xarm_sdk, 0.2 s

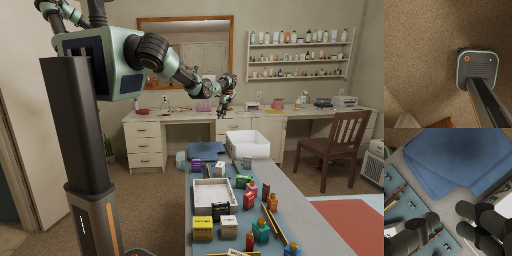R 666 -255 304, 1 23 -97, 100 -10 -1, 15, tips 0 -17 146, 12 15 147, -12 15 146. L 375 322 542, 0 0 -100, 0 -100 0, 126, tips 0 75 145, 12 -74 147, -12 -74 147. Base. Camera -533 -736 633, 83 48 -30, 49 -87 -3
right.set_servo_cartesian([666.1, -255.1, 304.3, -179.2, -13.5, 84.3])
right.set_gripper_position(102)
right.move_thumb(0.0, -16.8, 145.9)
right.move_index(11.5, 15.4, 146.5)
right.move_middle(-11.5, 15.4, 146.5)
left.set_servo_cartesian([374.7, 322.3, 541.7, 179.9, 0.1, 0.0])
left.set_gripper_position(850)
left.move_thumb(0.0, 75.1, 145.4)
left.move_index(11.5, -74.1, 146.5)
left.move_middle(-11.5, -74.1, 146.5)
base.move(0.0, 0.0, 0.0)

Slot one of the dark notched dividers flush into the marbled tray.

right.set_servo_cartesian([650.6, -282.6, 273.8, -177.8, -12.0, 76.0])
right.set_gripper_position(106)
right.move_thumb(0.0, -16.9, 145.3)
right.move_index(11.5, 15.2, 146.9)
right.move_middle(-11.5, 15.2, 146.9)
left.set_servo_cartesian([374.7, 322.5, 541.6, 179.9, 0.1, 0.0])
base.move(0.0, 0.1, 0.0)
